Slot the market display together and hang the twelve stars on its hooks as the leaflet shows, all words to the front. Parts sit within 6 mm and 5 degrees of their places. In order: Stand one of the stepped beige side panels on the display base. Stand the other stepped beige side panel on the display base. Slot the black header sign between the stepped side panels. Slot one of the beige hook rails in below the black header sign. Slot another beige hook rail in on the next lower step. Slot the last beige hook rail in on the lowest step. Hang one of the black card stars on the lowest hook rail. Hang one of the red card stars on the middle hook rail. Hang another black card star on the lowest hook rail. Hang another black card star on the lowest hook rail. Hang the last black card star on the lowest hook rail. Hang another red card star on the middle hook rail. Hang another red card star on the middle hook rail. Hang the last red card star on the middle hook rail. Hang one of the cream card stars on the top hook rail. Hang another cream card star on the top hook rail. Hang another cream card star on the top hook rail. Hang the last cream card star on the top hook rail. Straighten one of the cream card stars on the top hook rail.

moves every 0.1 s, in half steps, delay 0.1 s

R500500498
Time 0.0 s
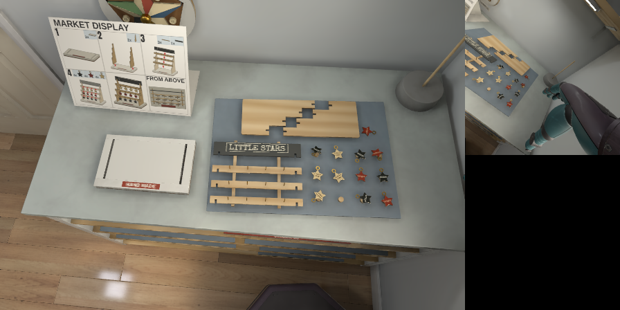C567 R621665292500600500497500600096t515488623i521606624m504606625r487607622l472604602e570565216

Rm500498500
Ri498500500m500481499r500489501l500498501
Ri496500500m500456485r500458494l502476507
Ri495500500m502446462r502437467l506446496
Rm502461457r503451448l507440468
Ri498500500m502484471l505464455
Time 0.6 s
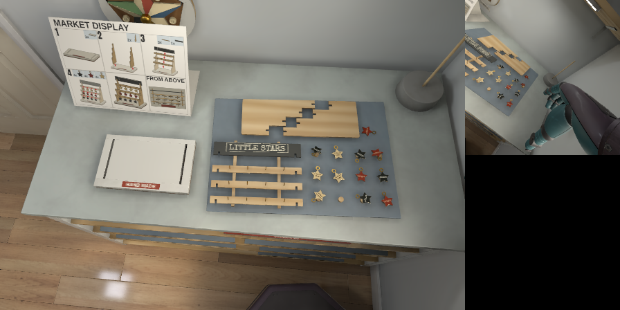C567 R621665292500600500497500600080t515488623i517606624m504559608r488560612l475574609e570565216

Rl501490466
Rm500499494l500501485
Rm500500495r500500498l500501496
R500494500r500501496l500501497
R500480500r500501496e500482500
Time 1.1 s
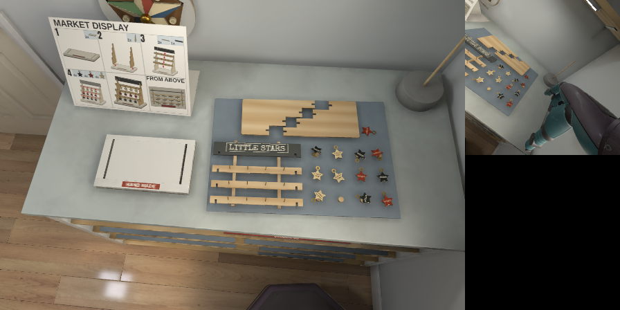C567 R621665292500600500497500600072t515488623i515606624m506543576r490539570l479539561e570565216

R500462498r500500498e498464500
R500444498r500500499e496448498
R500436498e494444499
R500436498e496444498
R500440498e498444498
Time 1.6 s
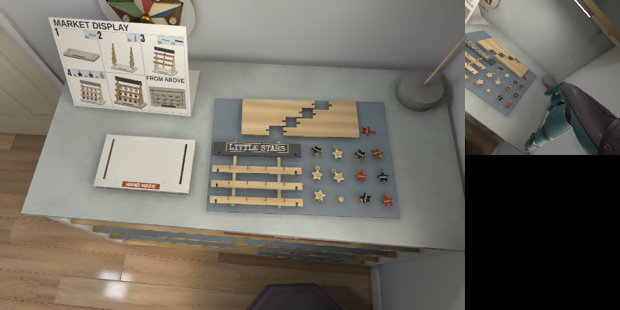C567 R621657292500600500497500600072t515488623i515606624m506544574r490540566l478539559e569558216

R500446498e502444500
R500454500e506446501
R500470500e508458503
hold
R498496498
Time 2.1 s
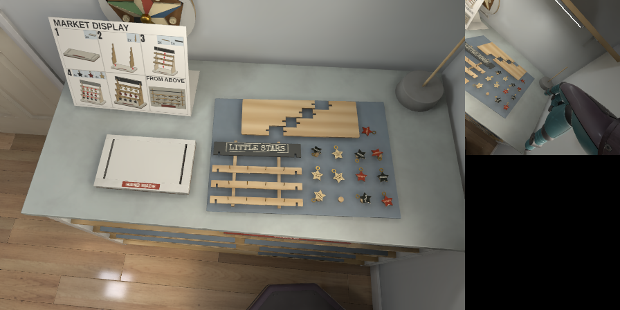C567 R621647292500600500497500600072t515488623i515606624m506544574r490540566l478539559e570547216

hold
hold
R500498498
hold
B501502500
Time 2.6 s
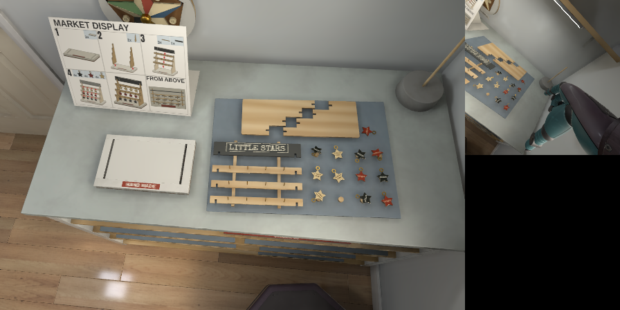C567 R621646292500600500497500600072t515488623i515606624m506544574r490540566l478539559e570546216

B503508498
B506519495
B510530492
B515541490
B518550489
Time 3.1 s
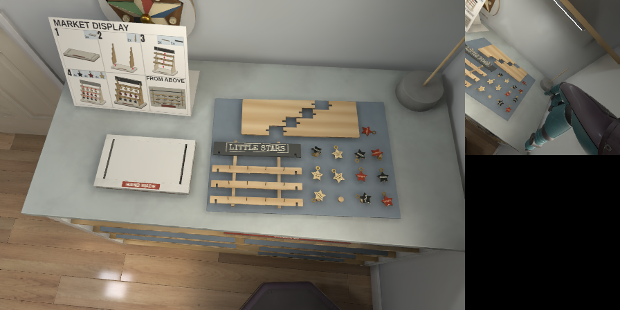C567 R614646294500600500498500600072t515488623i515606624m506544574r490540566l478539559e563546218

B520557487
B522561485
B523564484
B523564485
B522563485
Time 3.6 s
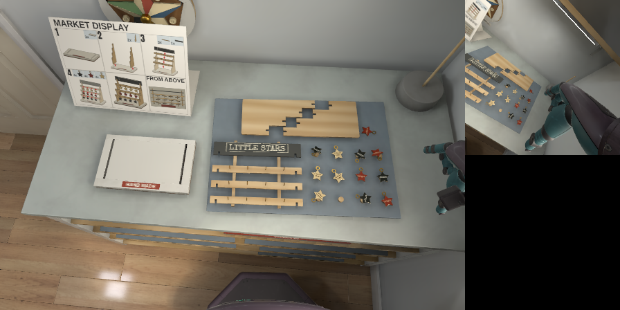C567 R587646301500600500504500600072t515488623i515606624m506544574r490540566l478539559e535546228

B521559486
B519554487
B516546489
B513536491
B509526494
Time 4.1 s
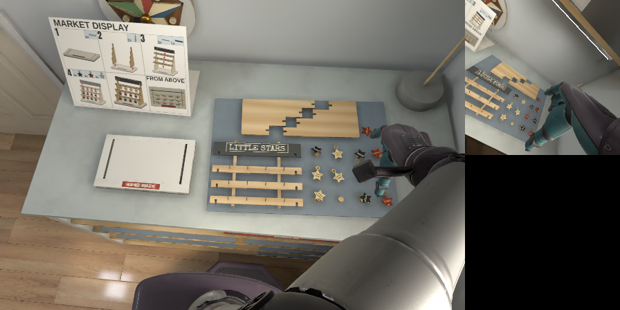C567 R563646310500600500508500600072t515488623i515606624m506544574r490540566l478539559e507546239

B505515496
hold
hold
hold
hold
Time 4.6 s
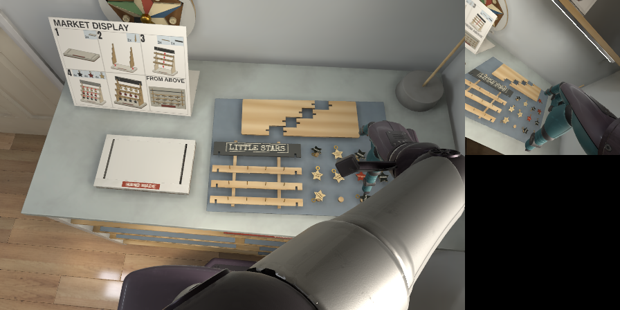C567 R560646311500600500509500600072t515488623i515606624m506544574r490540566l478539559e500546242

hold
R497506507t500504501i500496501
R499512515500500498500t500512502i500489502
R498526529t500512501i500486501
R498538544501500494500t500512500i500487500
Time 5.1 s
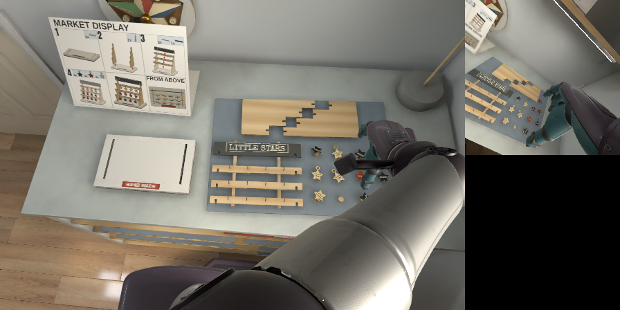C567 R560647312500600500509500600059t515496625i515597626m506544574r490540566l478539559e501546242

R496554563501498494500t500510500i500489500
R494568579500498492500t500511500i500488500
R492584598502498489500t500512500i500488500
R491598613501498487500t500510500i500495500
R491606623501498485500t500503500
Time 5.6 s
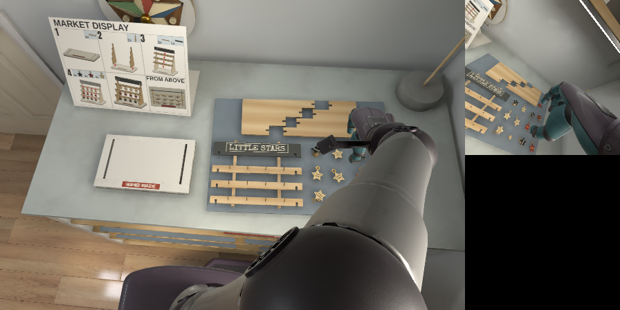C567 R559660327505600500508500600032t515514625i515577625m506544574r490540566l478539559e512549248

R490608627501498485500t501508499i501488498m500500499r500500499l501500499
R490608627503498485500t500502500i500497500m501500500r500501500l501500500
R490610627503498485500t500511498i500489498m500500499r500500499
R490610627503498485500t499499500i499504501m500500501r500500501l500500501
R490610627503498485500
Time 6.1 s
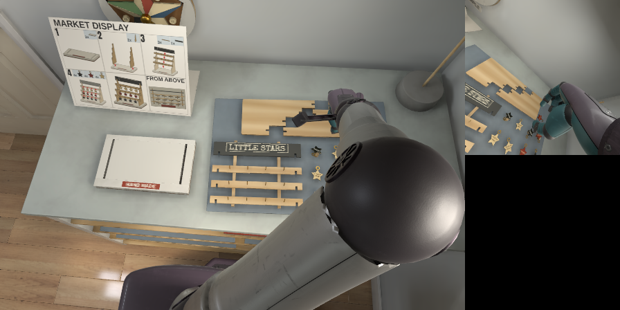C567 R558683353515599500506499600017t515524624i516568624m506544573r490540566l479539559e529563269

R488608628503500485500
R490608625503500485500i500502500
R490608627501498485500
R492612625501498485500
R491616621501498485500
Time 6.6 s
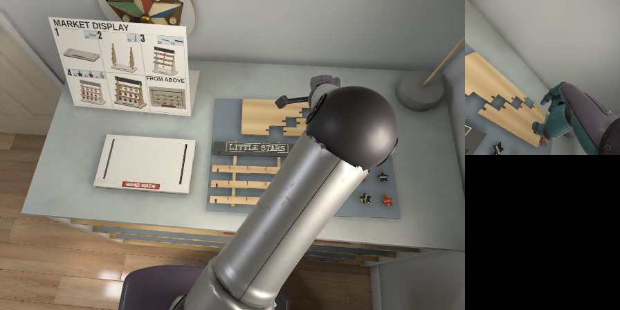C567 R556705379524597501505498600025t515519624i515574626m506544575r490540567l479539560e531584294

R492620609503498487500
R492612582504498489500
R495600550
R500574525
R502552508502500498500
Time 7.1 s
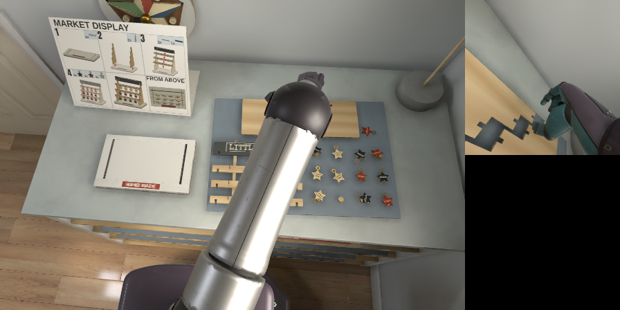C567 R555728398530595501504497600025t515519624i515574625m506544575r490540567l479539560e522609314

R500530502
R500518500
hold
hold
hold
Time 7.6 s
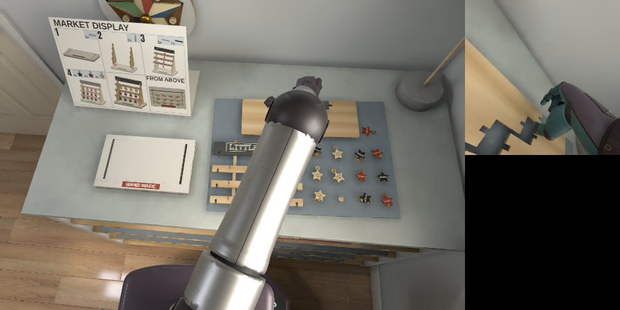C567 R555734399531595502504497600025t515519624i515574625m506544575r490540567l479539560e523617316

hold
hold
R499498496
R499498494
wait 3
R501508496
